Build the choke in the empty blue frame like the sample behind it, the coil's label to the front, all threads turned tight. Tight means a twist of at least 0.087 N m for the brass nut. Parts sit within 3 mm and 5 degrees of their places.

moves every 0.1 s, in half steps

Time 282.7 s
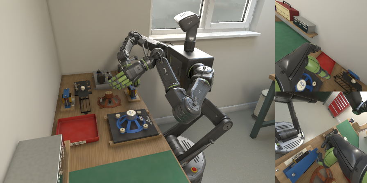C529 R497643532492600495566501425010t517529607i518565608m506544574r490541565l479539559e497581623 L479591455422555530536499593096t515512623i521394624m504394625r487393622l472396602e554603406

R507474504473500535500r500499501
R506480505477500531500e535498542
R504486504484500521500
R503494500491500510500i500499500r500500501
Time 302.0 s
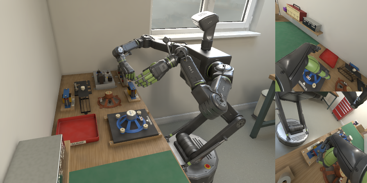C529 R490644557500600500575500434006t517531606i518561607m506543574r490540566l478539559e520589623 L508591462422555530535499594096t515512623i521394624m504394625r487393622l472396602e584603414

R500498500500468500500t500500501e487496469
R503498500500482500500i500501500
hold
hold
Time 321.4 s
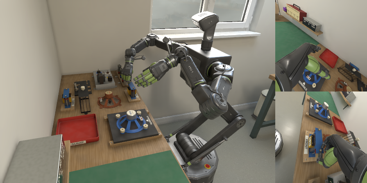C529 R489649557500600501481501402007t517531607i518563608m506543574r490540566l479539560e533589643 L508591462422555530535499594096t515512623i521394624m504394625r487393622l472396602e584603413

R503498497500408500500
R503498497500400500500
R504498496500394500500
R504500496500392500500t500505500i500495500
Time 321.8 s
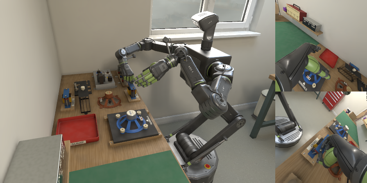C529 R489649557500600500560500420007t517531607i518563608m506543574r490540566l479539560e523596631 L508591462422555530535499594096t515512623i521394624m504394625r487393622l472396602e584603413

R506498497500392500500e452502407
R506498497500394500500i500495500
R506498500501394501500t501499500i501495500e469496415
R506498500501402501500t500497500i501494500e477486425 Le503498497
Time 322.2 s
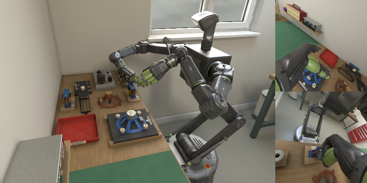C529 R490649556500600499599500487001t518534607i518557609m506543574r490540566l479539560e515597612 L508591462422555530535499594096t515512623i521394624m504394625r487393622l472396602e584603413

R504498501501420501500t500499499i500498499
R503498503501452501500t501508495i502492494m500500498r500500498l500500498
R499500504501500501500t502515491i503487490m500500497r500500497l500500497e500494497
R497500503501544501500t502518489i503483488m500500497r500500497e507496522 Le497504503
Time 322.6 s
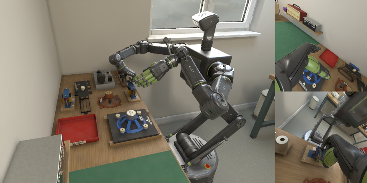C529 R491649556500600500600500507000t518536605i519556607m506544572r490540564l479539557e513595605 L508591461422555530535499594096t515512623i521394624m504394625r487393622l472396602e584602413

R496500504501578501500i503483488m500500497r500500497l501501497
R496500504500598500500t503519489i504481487m500500497r500500497
R497500506500606500500m500500497r500500497l501501498e532502586
R499500507500608500500m500500497r500500497l500500498
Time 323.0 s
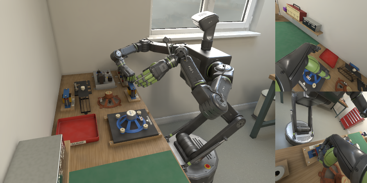C529 R490649556500600500580500440000t517536606i519556608m506544568r490540560l479540555e517595619 L508591462422555530535499594096t515512623i521394624m504394625r487393622l472396602e584603413

R499500507500610500500m500500497l500500498e547494591
R500500508500608500500m500500497r500501497l500500498
R502500507500608500500
R503500508500606500500m500501497l500501498e553484567
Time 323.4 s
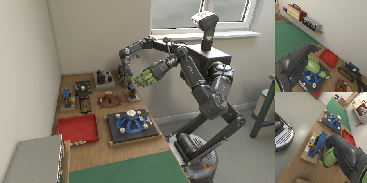C529 R489649557500600501513501401000t517536606i519556608m506544565r491541557l479540552e527594636 L508591462422555530535499594096t515512623i521394624m504394625r487393622l472396602e584603413

R505500507499592501500
R506500505499582501500r499501499
R507500504500578500500
R507500504499574499500
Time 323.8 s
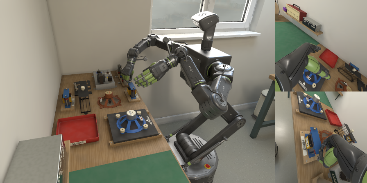C529 R489648558500600501454501411000t517536606i519556608m506545563r490542556l478541551e535590644 L508591462422555530535499594096t515512623i521394624m504394625r487393622l472396602e584603413

R509500502499572499500r500502499e507482504
R509500502500574500500e495480490
R510500501500578500500e487488485
R508500500499582501500e475492471
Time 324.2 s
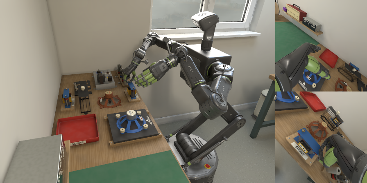C529 R489648558500600500414500450000t517536606i519556608m506545563r490543556l478541551e534587644 L508591462422555530535499594096t515512623i521394624m504394625r487393622l472396602e584603413

R508500500500590500500
R510500498500600500500
R508500497500606500500e441486414
R507500495501608501500e441486401
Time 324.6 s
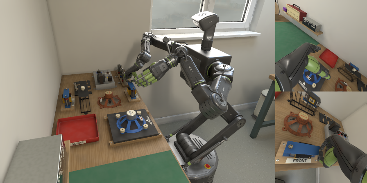C529 R490648559500600500402500522000t517536606i519556608m506545563r490543556l478541551e524585631 L508591462422555530535499594096t515512623i521394624m504394625r487393622l472396602e584603414

R507500495501608501500e448494399
R505500494501606501500t503516490i504483488e461482403
R505500494500588500500t501507497i501492496e478464418
R503500494499566501500t500499500i500501500e489470441
